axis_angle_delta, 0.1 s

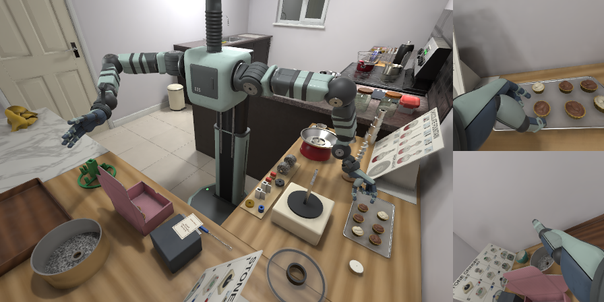R 564 -85 317, 22 97 -11, 97 -23 -11, 24, tips 47 87 62, 22 119 83, 4 128 86, -15 121 82. L 61 710 42, 57 22 -79, 36 -93 0, 31, tips 12 -9 105, 12 -70 106, 5 -36 62, -8 -34 55. Base. Camera 809 564 651, -68 -44 -58, -55 83 2

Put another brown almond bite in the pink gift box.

right position: 0.0 0.0 0.0; gripper: 2.4; thumb: 0.0 0.0 0.0; index: 0.0 0.2 -0.3; middle: 0.0 0.0 0.0; ring: 0.0 0.0 0.0
left position: 1.1 0.9 -1.6; rotation: 0.14 0.61 0.78 0.1; gripper: 3.2; thumb: 0.0 0.1 0.0; index: 0.0 -0.1 0.0; middle: 0.0 0.0 0.0; ring: 0.0 0.0 0.0
base: 0.0 0.0 0.0
